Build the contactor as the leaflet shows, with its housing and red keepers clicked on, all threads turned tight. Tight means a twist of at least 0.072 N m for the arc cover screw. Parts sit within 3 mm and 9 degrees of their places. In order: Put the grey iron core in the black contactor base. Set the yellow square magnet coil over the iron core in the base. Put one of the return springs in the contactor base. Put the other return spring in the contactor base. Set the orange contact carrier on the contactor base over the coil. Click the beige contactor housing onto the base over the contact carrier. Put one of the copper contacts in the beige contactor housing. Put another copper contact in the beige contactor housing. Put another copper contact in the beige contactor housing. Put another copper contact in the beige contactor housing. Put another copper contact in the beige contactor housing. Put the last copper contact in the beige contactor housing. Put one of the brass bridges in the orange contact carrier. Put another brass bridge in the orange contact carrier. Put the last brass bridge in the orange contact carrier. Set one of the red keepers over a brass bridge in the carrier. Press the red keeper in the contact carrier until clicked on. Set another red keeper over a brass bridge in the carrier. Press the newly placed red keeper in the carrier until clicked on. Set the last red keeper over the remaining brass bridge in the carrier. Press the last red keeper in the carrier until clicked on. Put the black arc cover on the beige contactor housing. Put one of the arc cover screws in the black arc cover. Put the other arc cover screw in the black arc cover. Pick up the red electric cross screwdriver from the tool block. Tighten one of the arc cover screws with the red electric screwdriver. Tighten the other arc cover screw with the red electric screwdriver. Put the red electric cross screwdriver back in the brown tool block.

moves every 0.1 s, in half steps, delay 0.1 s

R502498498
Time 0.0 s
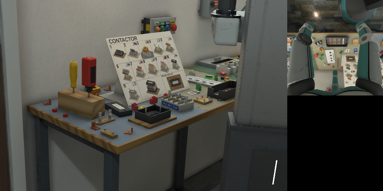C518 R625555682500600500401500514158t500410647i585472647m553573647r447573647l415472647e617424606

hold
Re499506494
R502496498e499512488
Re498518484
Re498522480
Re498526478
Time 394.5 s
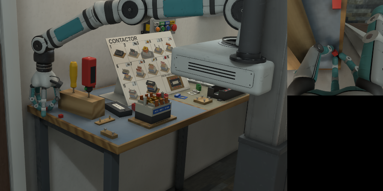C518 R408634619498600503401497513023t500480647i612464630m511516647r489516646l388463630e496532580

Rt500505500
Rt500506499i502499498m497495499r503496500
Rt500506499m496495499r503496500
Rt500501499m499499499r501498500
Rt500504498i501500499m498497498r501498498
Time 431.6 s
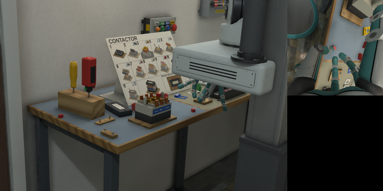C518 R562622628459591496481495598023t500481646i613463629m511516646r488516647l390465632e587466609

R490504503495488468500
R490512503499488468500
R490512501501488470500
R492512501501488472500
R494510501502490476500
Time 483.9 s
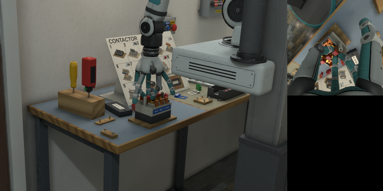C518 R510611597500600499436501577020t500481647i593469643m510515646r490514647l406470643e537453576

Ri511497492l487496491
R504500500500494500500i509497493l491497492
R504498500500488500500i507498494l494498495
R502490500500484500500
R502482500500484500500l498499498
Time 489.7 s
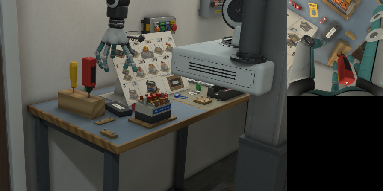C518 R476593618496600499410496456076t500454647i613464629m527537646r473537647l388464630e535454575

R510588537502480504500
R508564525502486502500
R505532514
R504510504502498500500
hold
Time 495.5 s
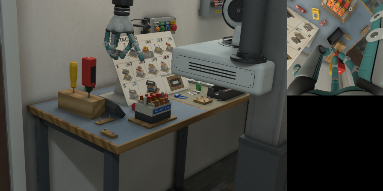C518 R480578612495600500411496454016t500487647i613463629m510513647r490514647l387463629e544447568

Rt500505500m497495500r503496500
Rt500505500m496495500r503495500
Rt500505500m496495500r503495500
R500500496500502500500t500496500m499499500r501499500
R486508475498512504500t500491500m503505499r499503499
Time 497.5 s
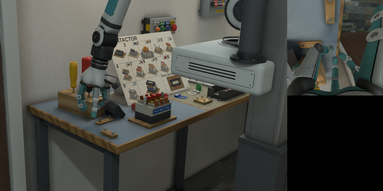C518 R457619577479598495403480510024t500480647i613463629m512516647r488516646l387463629e514467565

hold
R502516502
R502532502
R502536502
R504528502
R507514505500500502500
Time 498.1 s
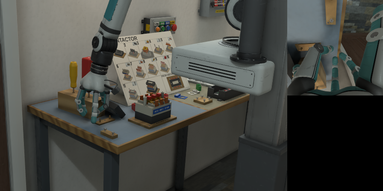C518 R457624577479598495403480510024t500480647i613463629m512516647r488516646l387463629e511471567

R509504509
R511496513
R513492515
R513488515
R511490515
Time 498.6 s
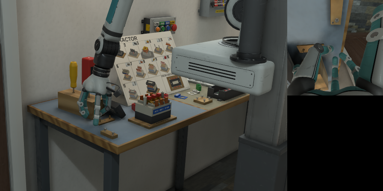C518 R459626580479598495403479510024t500480647i613463629m512516647r488516646l387463629e511472569

R512492517
R514492517
R513484513
R511474509
R511470509
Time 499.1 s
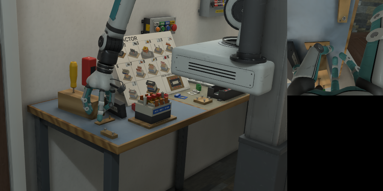C518 R462623584478598495403479510024t500480647i613463629m512516647r488516646l387463629e515468571

R517472508
R519482512
R521492514
R524500516
R524500516
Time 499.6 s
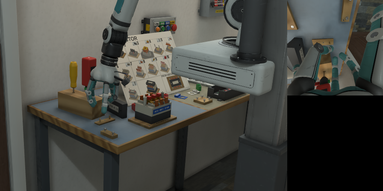C518 R465618587479598495403479510024t500480647i613463629m512516647r488516646l387463629e519465572

R515500509
R506498503
hold
hold
R506504501
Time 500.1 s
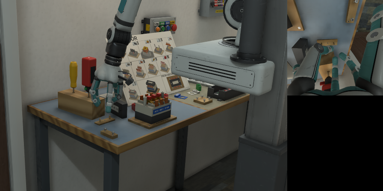C518 R468618589479598495403479510024t500480647i613463629m512516647r488516646l387463629e520465573

R511508505
R509510505
R506508503
R513504505
R521500512
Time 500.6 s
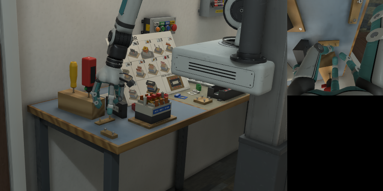C518 R469620590479598495403479510024t500480647i613463629m512516647r488516646l387463629e519466574

R526500516l500500499
R526502516l500500499
R524504516l499500500
R522508516
R524510516
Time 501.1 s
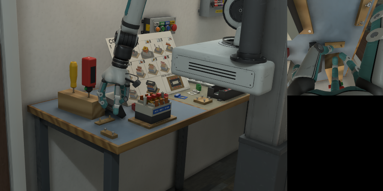C518 R475621594479598495403479510024t500480647i613463629m512516647r488516646l387463629e521466578

R521510512
R513496507
R502480502
R494464499
R490454497
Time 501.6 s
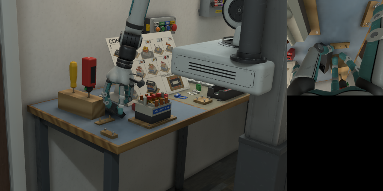C518 R478621596479598495403479510024t500480647i613463629m512516647r488516646l387464629e523465580

R488450497
R490454497
R496472498
R500488500
hold
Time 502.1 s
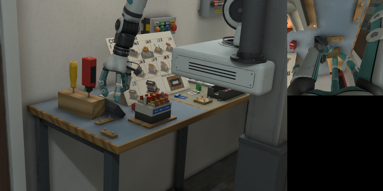C518 R475611596479598495403479510024t500480647i613463629m512516647r488516646l387464629e528459575

hold
hold
R484502481
R464504461
R448508445
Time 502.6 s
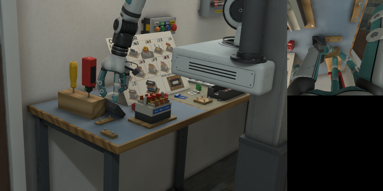C518 R472611593479598495403479510024t500480647i613463629m512516647r488516646l387464629e527459574

R444512437
R446516441
R457522452
R473528468
R486534483
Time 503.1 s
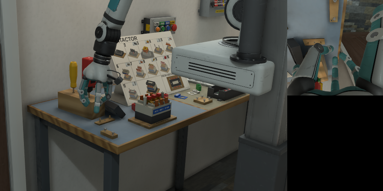C518 R458616579479598495403480510024t500480647i613463629m512516647r488516646l387464629e517464566

R495536494
R500534500
R502530502
R504526502
R507516505
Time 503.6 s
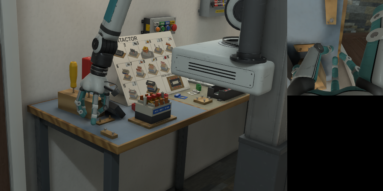C518 R457626577479598495403479510024t500480647i613463629m512516647r488516646l387464629e511471567

R511506511
R513496515
R513488515
R513486515
R513488515
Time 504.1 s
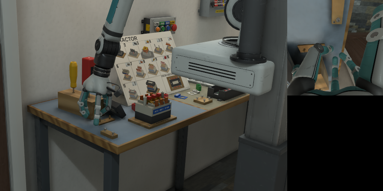C518 R459626581478598495403479510024t500480647i613463629m512516647r488516646l387464629e511472569

R514490517
R514490519
R513484513
R511476509
R513470509
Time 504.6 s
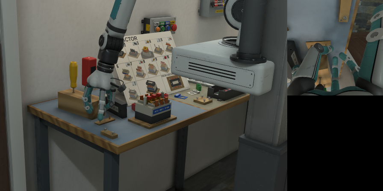C518 R462623585479598495403479510024t500480647i613463629m512516647r488516646l387464629e514469571

R517472510
R521480512
R524492516
R526500518
R524504516
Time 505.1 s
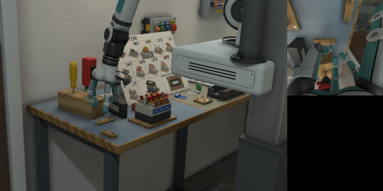C518 R466618588478598495403479510024t500480647i613463629m512516647r488516646l387464629e519465572

R515502509
R508500503
R504498500
hold
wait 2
R500504498
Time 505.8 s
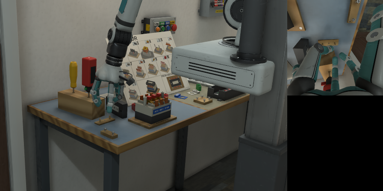C518 R469619590479598495403479510024t500480647i613463629m512516647r488516646l387464629e520465574

R497508494
R500510496
R502508500
hold
R502500500
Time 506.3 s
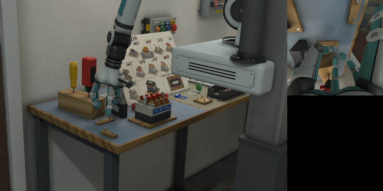C518 R468621589479598495403479510024t500480647i613463629m512516647r488516646l387464629e518466574

hold
hold
hold
R502510498
R502518498l501499501
R506514501498500500500
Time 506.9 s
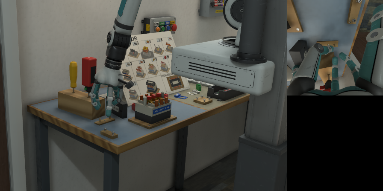C518 R468622589479598495403479510024t500480647i613463629m512516647r488516646l385463627e518467574

R509506507l505501505
R513502511l509502509
R515500511l510503511
R509500507l511503511
Rl511503511
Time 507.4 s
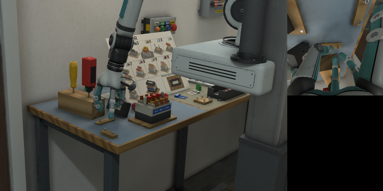C518 R471623591479598498403480510024t500480647i613463629m512516647r488516646l382461623e518467575

Rl512503511
Rl513504512
R502500500l514504513
R504498504l513504512
R507494505l514504512
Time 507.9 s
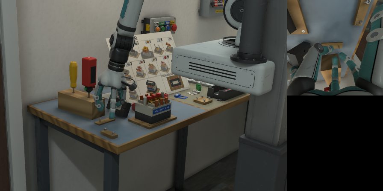C518 R471623591479598498403480510024t500480647i613463629m512516647r488516646l383462624e518467575

R509494507l514504513
R513496509l514504512
R515498511l513503511
R515500509
R515504509l510502508
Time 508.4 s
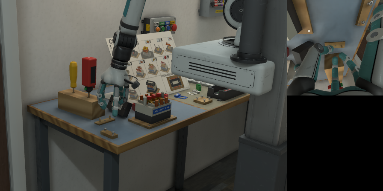C518 R474622594479598497403480510024t500480647i613463629m512516647r488516646l390465632e520466577

R515506509l510501507
R515508509
R515508507l508500506
R510504503l507500505
R504498500l507500504
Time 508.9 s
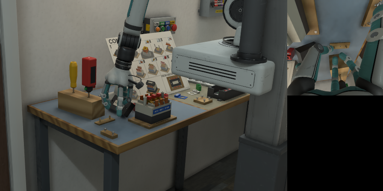C518 R477623596479598497403480510024t500480647i613463629m512516647r488516646l392465633e521467579

R500488498l504500502
R496474498l499500498
R494462497l494499495
R488456497l490499493
R488454497l489498492
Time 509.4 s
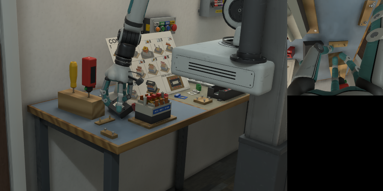C518 R476619596479598495403479510024t500480647i613463629m512516647r488516646l401466640e524464578

R490456497
R496472498
Rl496499496
Rl496499496
hold
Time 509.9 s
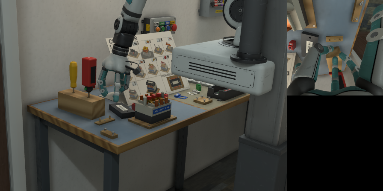C518 R474611595479598494403479510024t500480647i613463629m512516647r488516646l391464633e527459574

hold
R514508481492498497500
R526520459481496494500
R535530444475494490500
R540534438471492491500
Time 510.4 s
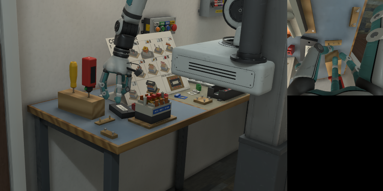C518 R476613591481597488402482510024t500480647i613463629m512516647r488516646l391465633e526460575

R537538442473492491500
R530540455479494494500
R518536476488498497500
R508530495496500498500
R501516510
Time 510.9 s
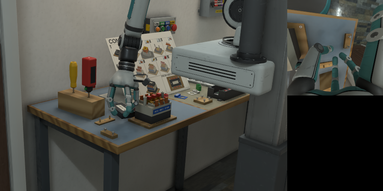C518 R484623577489594468401491507024t500480647i613463629m512516647r488516646l391465633e520468580

R498504518
R496498522
R496498522
R494498525l499500500
R494498525
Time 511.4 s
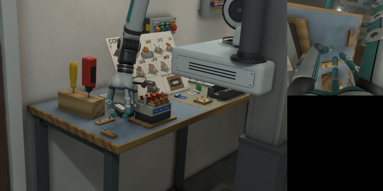C518 R483625582490594467401492507024t500480647i613463629m512516647r488516646l391465633e519471583

R496498522l498499498
R496498522l497499497
R496498522l496499496
R496498522
R499498514
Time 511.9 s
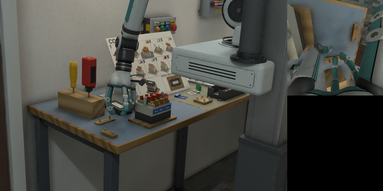C518 R481625588490594467401492508024t500480647i613463629m512516647r488516646l389464631e520472586

R502498504l499500500
R502490498l499500500
R503480494
R504456496
R504440498
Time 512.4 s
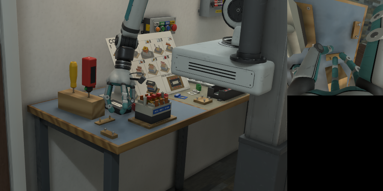C518 R481624590490594468401492507024t500480647i613463629m512516647r488516646l387463629e521471586

R502456500
hold
hold
hold
hold
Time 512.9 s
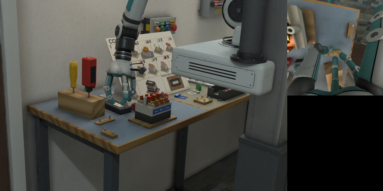C518 R481616589490594468401492507024t500480647i613463629m512516647r488516646l388464630e525466583

hold
R504464500t500497500m502503500r498503500
R502428500t500493500m504506500r496506500
R502400502t500490500m506508500r494508500
R502388504500498500500t500489500m506509500r494509501
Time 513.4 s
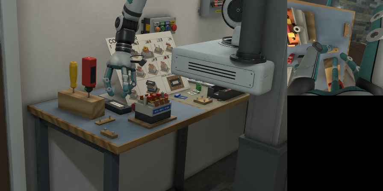C518 R481606589489594468401491508033t500475647i613463629m514519646r486520646l388464630e528461580

R496384522504490502500t500489500m507510500r493509501
R488394543510478503500t500489500m507510500r493509500
R477420573518464504500t500489500m507510500r493509500
R471450593523454506500t500491500m506508500r494508500
R468484604524448504500
